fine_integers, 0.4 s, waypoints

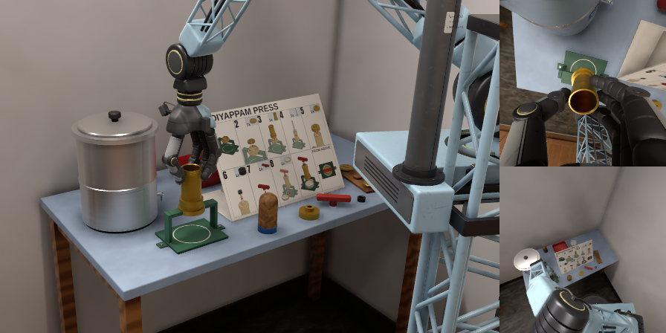R 410 559 183, 0 0 -100, 58 -81 0, 43, tips 0 -32 176, 30 20 176, 0 34 179, -30 20 176. Camera -955 686 768, 90 -18 -38, -19 -98 3
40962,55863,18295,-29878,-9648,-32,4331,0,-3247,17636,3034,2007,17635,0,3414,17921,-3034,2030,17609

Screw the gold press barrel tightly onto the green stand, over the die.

41200,56043,18549,-31412,495,-25,2806,0,-1734,17194,3034,1992,17637,0,1487,17394,-3034,1932,17519
